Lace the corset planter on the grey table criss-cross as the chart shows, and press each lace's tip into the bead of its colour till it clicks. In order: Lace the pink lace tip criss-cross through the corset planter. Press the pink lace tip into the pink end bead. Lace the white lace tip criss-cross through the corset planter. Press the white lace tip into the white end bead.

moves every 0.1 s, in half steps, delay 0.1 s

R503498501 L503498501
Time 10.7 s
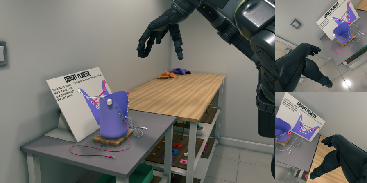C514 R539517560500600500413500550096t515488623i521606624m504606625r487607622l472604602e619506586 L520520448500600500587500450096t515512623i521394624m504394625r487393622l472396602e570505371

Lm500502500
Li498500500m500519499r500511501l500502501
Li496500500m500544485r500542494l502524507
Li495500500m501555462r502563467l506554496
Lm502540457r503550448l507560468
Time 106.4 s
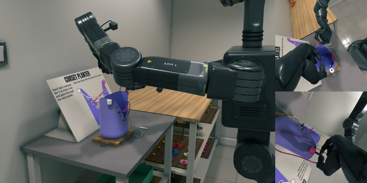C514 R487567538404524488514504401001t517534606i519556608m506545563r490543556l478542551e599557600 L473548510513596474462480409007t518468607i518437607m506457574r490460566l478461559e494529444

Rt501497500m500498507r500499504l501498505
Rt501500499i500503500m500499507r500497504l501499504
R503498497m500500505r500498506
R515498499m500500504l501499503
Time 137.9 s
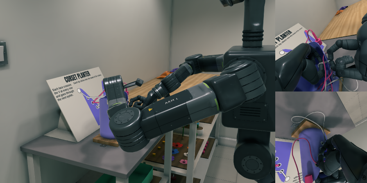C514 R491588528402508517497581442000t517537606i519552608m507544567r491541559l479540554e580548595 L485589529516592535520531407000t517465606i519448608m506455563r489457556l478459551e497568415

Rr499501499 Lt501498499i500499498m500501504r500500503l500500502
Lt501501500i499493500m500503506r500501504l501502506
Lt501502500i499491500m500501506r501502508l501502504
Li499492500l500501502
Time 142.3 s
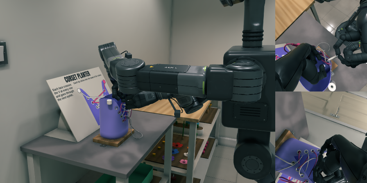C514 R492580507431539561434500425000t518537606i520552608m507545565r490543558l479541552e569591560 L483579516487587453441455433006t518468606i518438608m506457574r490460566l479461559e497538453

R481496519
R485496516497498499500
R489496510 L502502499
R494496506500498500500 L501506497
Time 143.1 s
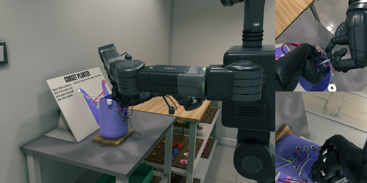C514 R487579512430540559435500424000t518537606i520552608m507545565r490543558l479541552e570589563 L483581516487587453441455433006t518468606i518438608m506457574r490460566l479461559e497539453

hold
hold
Lt500497500i500503500
Lt500495500i500505500
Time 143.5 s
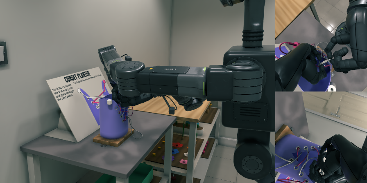C514 R487579511430540559435500424000t518537606i520552608m507545565r490543558l479541552e570589563 L483582516487587453441455433006t518468606i518438608m506457574r490460566l479461559e497539453

hold
Li501505500
Li501505500
Lt500504500i501505500
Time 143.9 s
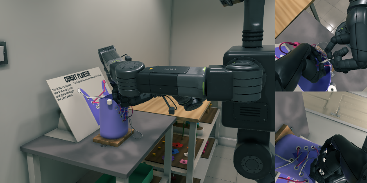C514 R487579512430540559435500424000t518537606i520552608m507545565r490543558l479541552e570589563 L483582516487587453441455433000t517464606i518443608m507457574r490460566l479461559e497539453

Lt500502500i500501500
Lt500498498i500502498m500500499r500500499l500500499
Lt501494497i501504497m500500497r500500497l500500497
hold
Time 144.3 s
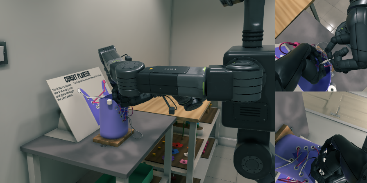C514 R487579512430540559435500424000t518537606i520552608m507545565r490543558l479541552e570589563 L483582516487587453441455433000t517466606i519446608m507457574r490460566l479461559e497539453

Lm500500497r500500497l501500497
Lt500496499m500500497r500500497l501499498
Lm500500497r500500497l501499498
Lm500500497r500500497l500500498
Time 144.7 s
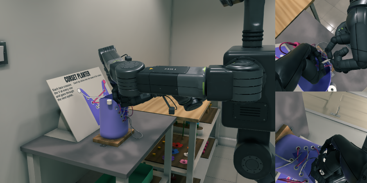C514 R487579512430540559435500424000t518537606i520552608m507545565r490543558l479541552e570589563 L483582516487587453441455433000t518464606i520447607m507457570r490460562l479460555e497539453

hold
Lt501496498i500504498m500500497r500499497l500500498
hold
Rt501502499i500499499
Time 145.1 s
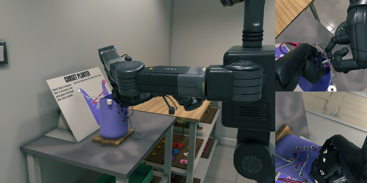C514 R487579512430540559435500424000t518537606i520552608m507545565r490543558l479541552e570589563 L483582516487587453441455433000t518464606i520447607m507457566r490460559l479460553e497539453

Rt499500500i500499500 Lm500499498r499499498l500499499
Rt500499500i500501500
Rt500498500i500502500
Rt500496500i500504500
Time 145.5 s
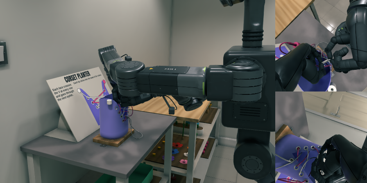C514 R487579512430540559435500424000t518537606i520552608m507545565r490543558l479541552e570589563 L483582516487587453441455433000t518463606i519447607m507456564r490458557l479459552e497539453

Rt500493500i499510500m500499504r500500502l500498502 Lm500499499r500498499l500499499
Rt500495500m500500506l500499505
Rt500498500i499506500m499500506r500497504l500499505
Ri499502500m499499505r500498504
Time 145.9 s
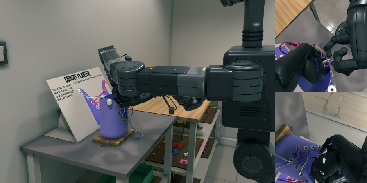C514 R487579512430540559435500424006t518531606i519561608m507544568r490542560l479539554e570589563 L483582516487587453441455433000t518463606i519447607m507455563r490457556l478458551e497539453

Rr500500502
R506496498m500500502r500500502l500500502
R513490493r500500502
R521482488e493494498
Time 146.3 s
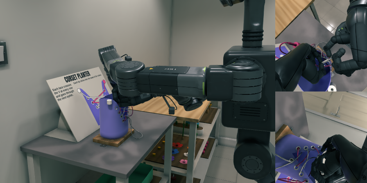C514 R487579512430540559435500424007t518531606i518563608m506543573r490541563l478539558e570589563 L483582516487587453441455433000t518463606i519447607m507455563r490457556l478458551e497539453

R530474483m500500501r500500502e488492496
R533474484
R525480487l501500500
R514488491
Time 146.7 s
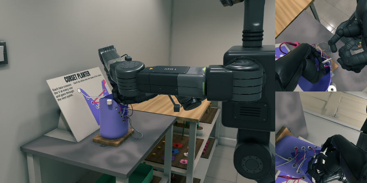C514 R492575509430540559435500424007t518531606i518563608m506543574r490540566l478539559e568588562 L483582516487587453441455433000t518463606i519447607m507455563r490457556l478458551e497539453

R507494495
hold
hold
hold
R499498498500502500500 L499496503500506500500
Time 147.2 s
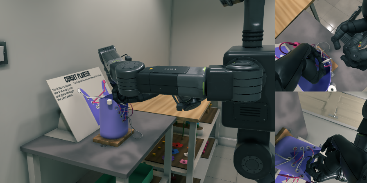C514 R494574508430540559435500424007t518531606i518563608m506543574r490540566l479539559e567588562 L483582516487587453441455433000t518463606i519447607m507455563r490457556l478458551e497539453

R494500496502506499500 L494494506503510501500
R489504493504512499500 L486492514503518501500
R486506490504516501500 L478492516503526503500
R481508488504520501500 L481498511501534504500e516480533
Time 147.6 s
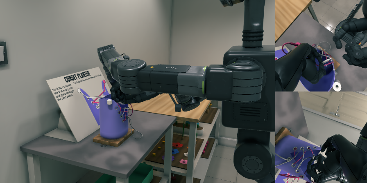C514 R492574507434540564431502428007t518531606i518563608m506543574r490540566l479539559e565588559 L480581518483588455435456438000t518463606i519447607m507455563r490457556l478458551e498538456

R476510487506526500500 L484502502501538504500e509478520
R473510484508528499500 L487504494501536504500e503484508
R472510482508528499500 L490506491501532502500e501494504
R475510483506526500500 L495506491499526503500
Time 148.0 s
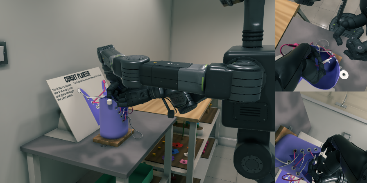C514 R487577505447537576419505441007t518531606i518563608m506543574r490540566l479539559e560587549 L476582519470587462423454456000t518463606i519447607m507455563r490457556l478458551e501535460

R478510487506524500500e470480458 L495504493499522503500
R480508490506522500500e470472468 L499502496501514502500
R482506492506518500500e472472476 L501500497500508500500
R487504492504514499500e478478480 L502500495500504500500
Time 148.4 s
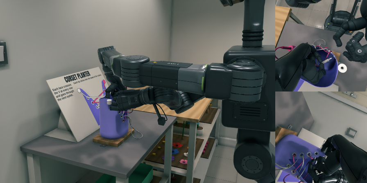C514 R483579503461533586410508456007t518531606i518563608m506543574r490540566l479539559e554584540 L475584518464587466418453467000t518463606i519447607m507455563r490457556l478458551e500535460

R492502494502510499500e482482485 L506498492
R494500496500508500500e487482492 L508498487
R497500497e490484497 L509498484
R499498498500502500500e494490500 L508500487
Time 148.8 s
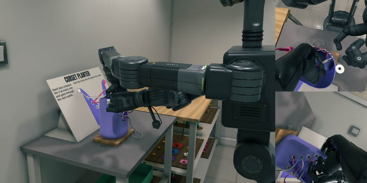C514 R481580502467532589407508463007t518531606i518563608m506543574r490540566l479539559e550580537 L475584516464587467418453468000t518463606i519447607m507455563r490457556l478458551e499535458

L506500492
hold
hold
hold
hold
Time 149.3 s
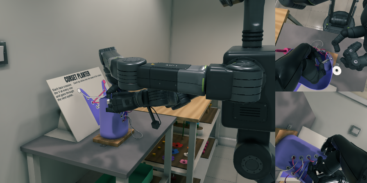C514 R481580502468532589407509463007t518531606i518563608m506543574r490540566l479539559e549578536 L476584514464587467418453468000t518463606i519447607m507455563r490457556l478458551e498536455

R503498501
L503498501
hold
R503498501
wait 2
R503500501 L504496499
R501502504e496488508
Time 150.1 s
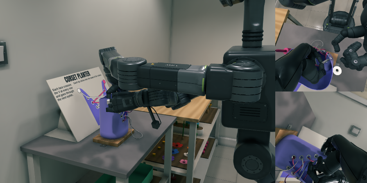C514 R481580502468532589407509463007t518531606i518563608m506543574r490540566l479539559e549579537 L476584515464587467418453468000t518463606i519447607m507455563r490457556l478458551e498536455

R498504507503502501500e494484513 L505496496
R498504511e492484513 L506498494
R498508513e495488515 L507500491
R498504513e497486516 L506498492
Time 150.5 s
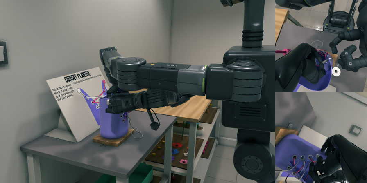C514 R480581504468531590407509464007t518531606i518563608m506543574r490540566l479539559e548576539 L477584514464587467417453468000t518463606i519447607m507455563r490457556l478458551e498536454

R498502511501500502500e496484512 L506498494
R499500509e495484510 L504498494
R498498507e493484509
R499498504e494486506
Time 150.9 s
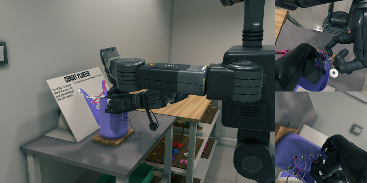C514 R479582506468530590407508464007t518531606i518563608m506543574r490540566l479539559e547573542 L477584513464587467418453468000t518463606i519447607m507455563r490457556l478458551e497536452

Re495492504
hold
hold
Rt500503500i500497500
Rt500505500i501495500
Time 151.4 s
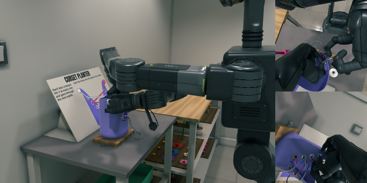C514 R479582507468530590407508464007t518531606i518563608m506543574r490540566l479539559e546571543 L477584512464587467417453468000t518463606i519447607m507455563r490457556l478458551e497536452

hold
Ri501495500
Ri500495500
Rt500501500i500495500
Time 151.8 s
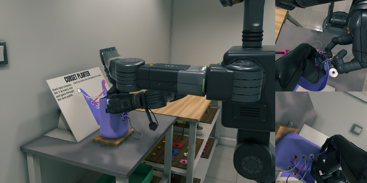C514 R479582507468530590407508464000t518536606i519557608m506543574r490540566l479539559e546571543 L477584512464587467418453468000t518463606i519447607m507455563r490457556l478458551e497536452

Rt500502500i500495500
Rt500499500i500499500
Rt500501498i500498498m500500499r500500499
Rt500504497i501496497m500500497r500500497l500500497
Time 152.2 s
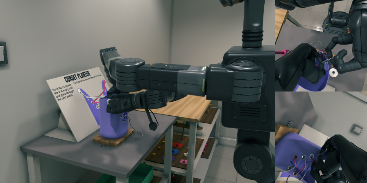C514 R479582506468530590407508464000t518536607i519553608m506543574r490540566l479539559e546571543 L477584512464587467418453468000t518463606i519447607m507455563r490457556l478458551e497536452

Rt501506496i501495496
Rm500500497r500500497l501500497
Rt501506497i501494497m500500497r500500497l501501498
Rm500500497l501501498
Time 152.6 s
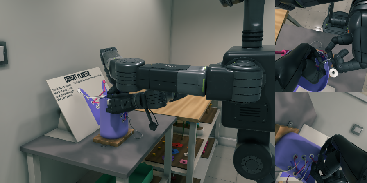C514 R479582507468530590407508464000t518537605i519552607m506544571r490540563l479539556e546571543 L477584512464587467417453468000t518463606i519447607m507455563r490457556l478458551e497536452

Rm500500497r500500497l500500498
Rt501507498m500500497l500500498
Rt501507497i501493496m500500497r500501497l500500498 Li501503499m500500501r500501501l500501501
Rm500500497l500501498 Lt500499500i500498500m500501505r500502503l500500503
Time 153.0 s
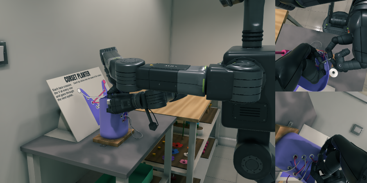C514 R479582506468530590407508464000t518537606i519552608m506544567r490540559l479540553e546571543 L477584512464587467418453468000t518463605i519447607m507455563r490457556l478458551e497536452

Lt499503501i499494500m500502510r500501505l501502504
Rt501507497m500501498r500501498l500501499 Lt499504501i499492500m500500508r500501506l501502504
Li499494500m500500506r500501504l500501503
Lr500500502l500500502
